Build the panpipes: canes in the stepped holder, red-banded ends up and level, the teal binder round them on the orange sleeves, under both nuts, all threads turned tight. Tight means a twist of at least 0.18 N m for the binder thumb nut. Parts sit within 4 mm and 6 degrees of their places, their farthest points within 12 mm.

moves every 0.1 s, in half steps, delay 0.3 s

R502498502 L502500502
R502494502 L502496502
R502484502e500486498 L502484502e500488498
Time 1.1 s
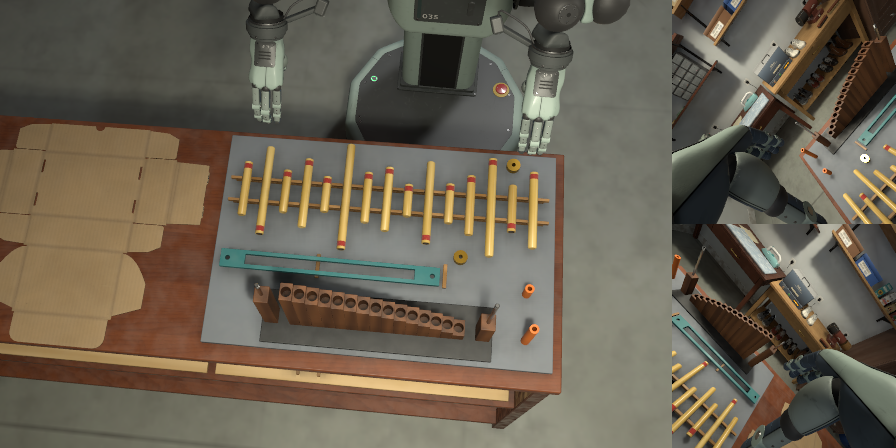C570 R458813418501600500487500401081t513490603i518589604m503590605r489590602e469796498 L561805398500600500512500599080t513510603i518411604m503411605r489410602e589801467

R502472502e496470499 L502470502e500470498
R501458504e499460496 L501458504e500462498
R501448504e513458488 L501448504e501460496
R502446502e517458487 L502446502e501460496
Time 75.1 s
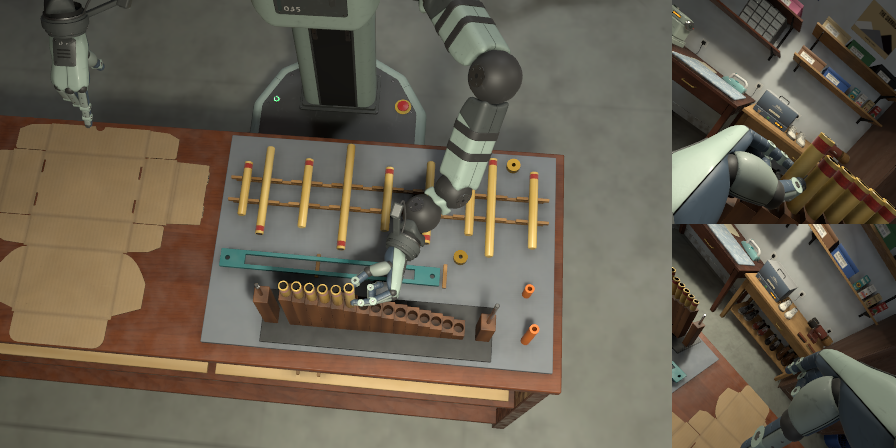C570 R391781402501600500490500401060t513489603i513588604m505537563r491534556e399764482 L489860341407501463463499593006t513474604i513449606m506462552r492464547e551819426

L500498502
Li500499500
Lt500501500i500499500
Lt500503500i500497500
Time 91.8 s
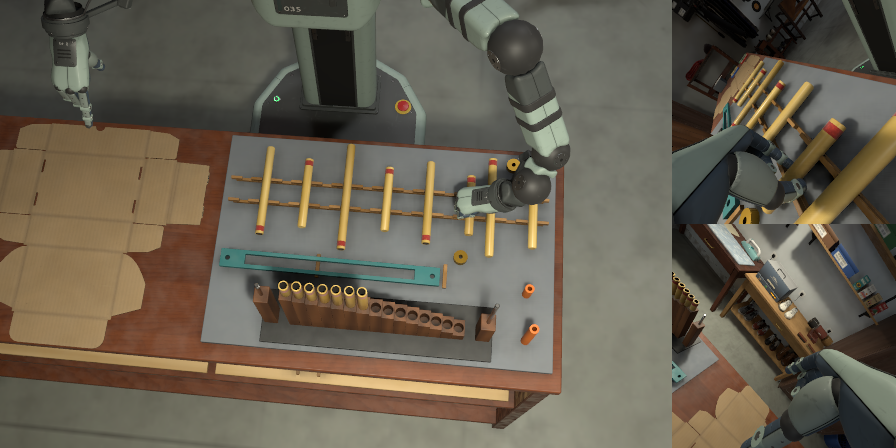C570 R391781402501600500490500401060t513489603i513588604m505537563r491534556e399764482 L548905398500600500599500489007t513475605i513447606m505464562r492466556e559807434

L500460500502498502500t500491498i501510498m500500497
L491456494504484509500i501509498m500500497r500500498
L482460488506470518500r500500498
L475464481509460524500t501490498m500500497r500500498
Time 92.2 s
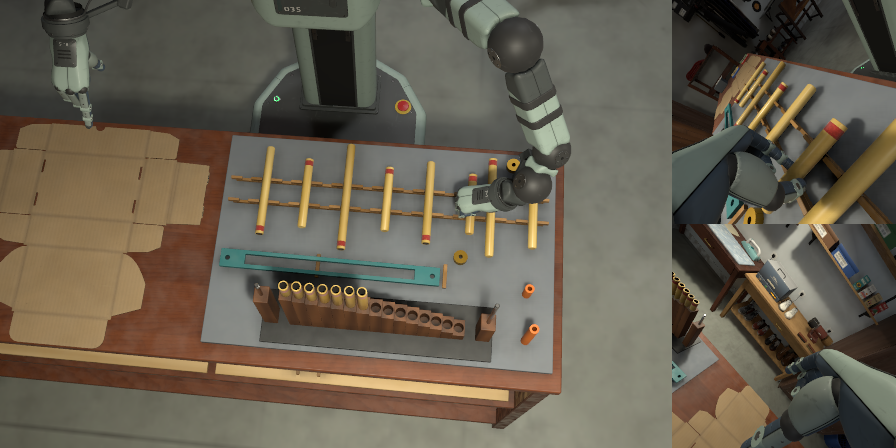C570 R391781402501600500490500401060t513489603i513588604m505537563r491534556e399764482 L548902398500600500599500489006t513475604i514450605m505463559r492466553e559805434

L469464473510454529500
L466464468511452533500m500500498r500500498
L462462467513454535500m500500498r500500498
L460462465515454536500
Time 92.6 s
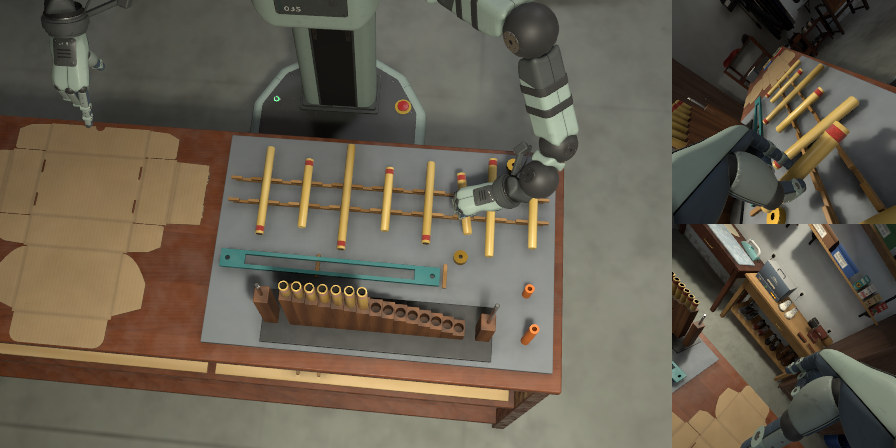C570 R391781402501600500490500401060t513489603i513588604m505537563r491534556e399764482 L543894394485599504598514514006t512475604i513449606m505463556r492466551e565803439

L461462463515456536500
L461464463516458538500m500499499r500499499
L461464461518458541500
L464462460518460541500
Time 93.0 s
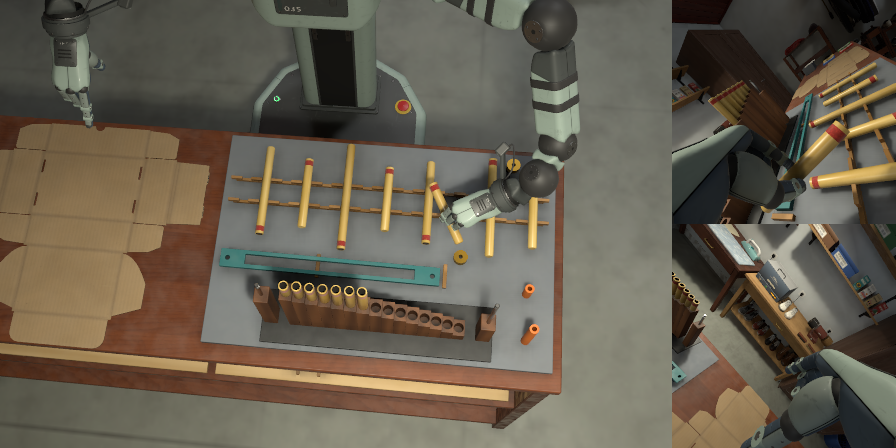C570 R391781402501600500490500401060t513489603i513588604m505537563r491534556e399764482 L534886386458591504580535549006t512475605i513449606m505463554r492466549e574807445

L464462460518462541500
L464462460520462541500t502491497m500500499r500499499
L464462458520462541500
L464464458522464543500
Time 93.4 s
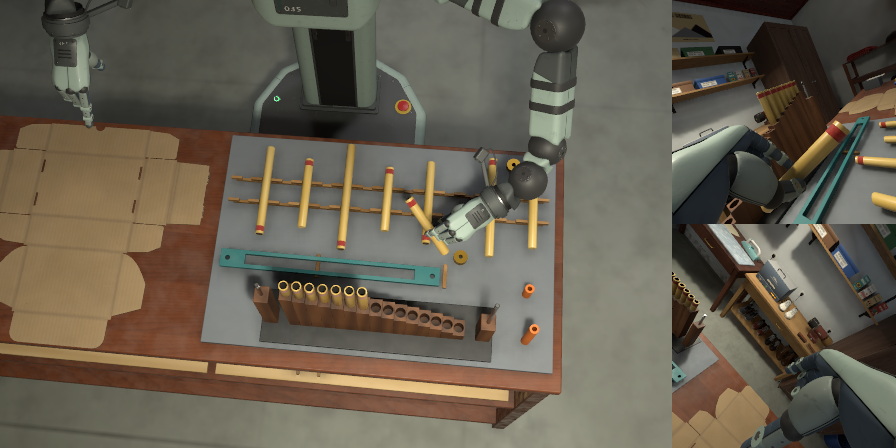C570 R391781402501600500490500401060t513489603i513588604m505537563r491534556e399764482 L525877377432574498548546575006t512475605i513449606m505462553r492465548e579813448

L466466460522466543500
L467466460522466543500
L467466460520466543500
L467468460519466545500
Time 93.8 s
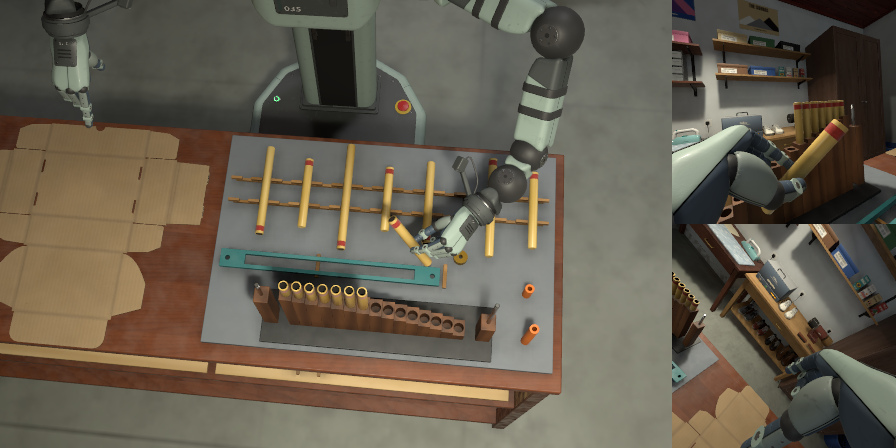C570 R391781402501600500490500401060t513489603i513588604m505537563r491534556e399764482 L517869366414550487510541591006t513475604i513449606m505462552r492464547e580818447

L467470460519468545500
L469476463519468545500
L473480466520470543500
L475488464514476532500
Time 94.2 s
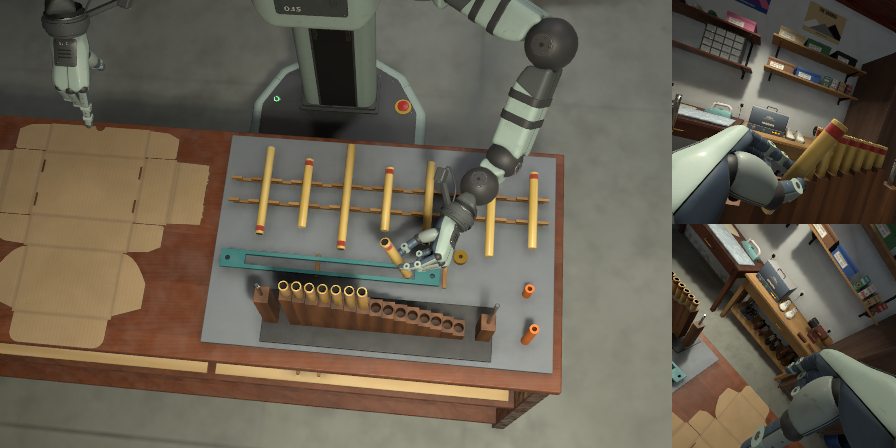C570 R391781402501600500490500401060t513489603i513588604m505537563r491534556e399764482 L510861356407522470475524594006t513475604i513449606m505462552r492464547e577821444

L477498462508484520500
L479504463
L482506468500498502500
L491502484
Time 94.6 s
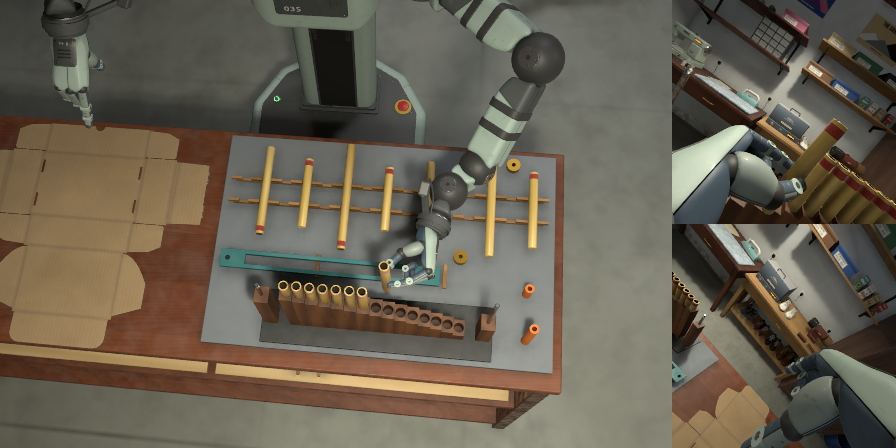C570 R391781402501600500490500401060t513489603i513588604m505537563r491534556e399764482 L504857347412502453453503588006t513475604i513449606m505462552r492464547e572824438

L496500497
hold
hold
hold
